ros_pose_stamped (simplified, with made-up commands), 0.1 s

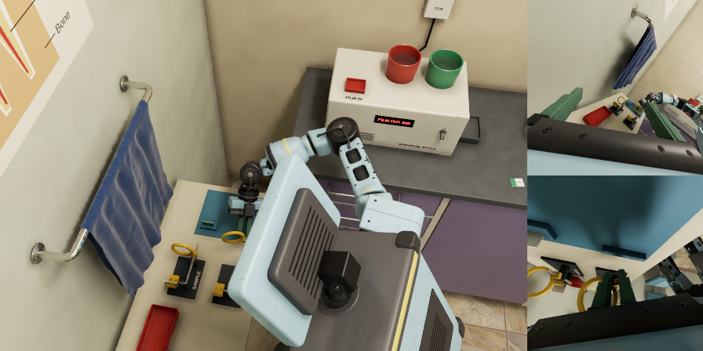R 470 -235 45, -11 70 -71, -84 -45 -31, 14. L 422 435 339, 65 -76 -7, -71 -64 29, 110. Base. Camera 114 406 1426, 23 -52 -82, -93 -37 -2
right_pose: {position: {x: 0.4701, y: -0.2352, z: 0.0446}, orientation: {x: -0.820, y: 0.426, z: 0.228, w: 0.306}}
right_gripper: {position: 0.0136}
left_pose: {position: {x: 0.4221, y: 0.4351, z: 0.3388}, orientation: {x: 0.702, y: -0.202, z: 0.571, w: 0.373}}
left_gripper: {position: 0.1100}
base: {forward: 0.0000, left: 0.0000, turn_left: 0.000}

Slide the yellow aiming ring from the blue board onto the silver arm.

right_pose: {position: {x: 0.4598, y: -0.2239, z: 0.0407}, orientation: {x: -0.762, y: 0.523, z: 0.267, w: 0.274}}
right_gripper: {position: 0.0000}
left_pose: {position: {x: 0.4224, y: 0.4351, z: 0.3377}, orientation: {x: 0.703, y: -0.202, z: 0.571, w: 0.373}}
base: {forward: -0.0002, left: 0.0000, turn_left: 0.000}
